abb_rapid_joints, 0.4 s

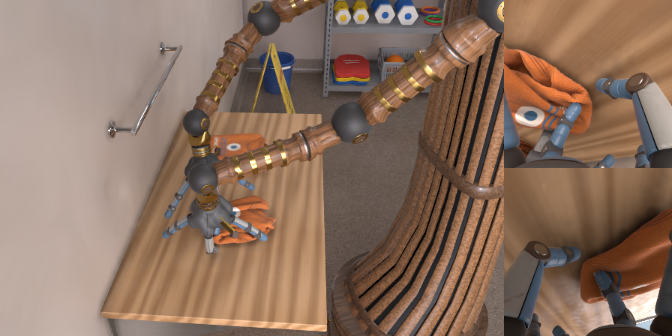R joints 29 66 -113 64 90 -53 -66, 719 -121 30, -5 24 -97, -21 95 24, 40, tips 0 -29 179, 146 0 157, 0 30 179, -146 0 157. L joints -33 40 48 53 -16 -88 -114, 741 40 30, -8 -23 -97, 32 92 -24, 39, tips 0 30 179, 146 0 157, 0 -29 178, -146 0 158. Torso joints 546. Base. Camera 891 1173 1080, -19 -80 -57, -97 25 -3
T_ROB_R: MoveAbsJ [29.2,65.6,-113.3,64.4,90.2,-53.0,-66.5], vmax, fine, tool0;
T_ROB_R: g_MoveTo 39.6;
T_ROB_R: Set_thumb [0.0,-29.4,179.0];
T_ROB_R: Set_index [146.2,-0.1,157.4];
T_ROB_R: Set_middle [-0.1,29.8,178.7];
T_ROB_R: Set_ring [-146.2,0.1,157.2];
T_ROB_L: MoveAbsJ [-33.2,39.6,48.3,52.8,-15.7,-88.1,-113.9], vmax, fine, tool0;
T_ROB_L: g_MoveTo 39.5;
T_ROB_L: Set_thumb [0.0,29.9,178.9];
T_ROB_L: Set_index [145.8,-0.3,157.3];
T_ROB_L: Set_middle [0.1,-29.2,178.4];
T_ROB_L: Set_ring [-145.8,0.1,157.7];
Set_torso [546.0];
Set_base [0.0,0.0,0.0];

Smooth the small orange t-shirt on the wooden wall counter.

T_ROB_R: MoveAbsJ [29.0,65.5,-113.2,64.0,90.2,-52.9,-66.6], vmax, fine, tool0;
T_ROB_R: g_MoveTo 40.0;
T_ROB_R: Set_thumb [0.0,-29.3,179.0];
T_ROB_R: Set_index [146.5,-0.1,157.5];
T_ROB_R: Set_middle [-0.1,30.4,178.7];
T_ROB_R: Set_ring [-146.0,0.1,156.6];
T_ROB_L: MoveAbsJ [-33.1,39.6,48.3,52.6,-15.7,-87.7,-113.8], vmax, fine, tool0;
T_ROB_L: g_MoveTo 39.8;
T_ROB_L: Set_thumb [0.0,30.1,179.3];
T_ROB_L: Set_index [145.5,-0.3,157.8];
T_ROB_L: Set_middle [0.1,-30.2,178.9];
T_ROB_L: Set_ring [-145.7,0.1,157.7];
Set_base [-0.1,-0.1,0.0];
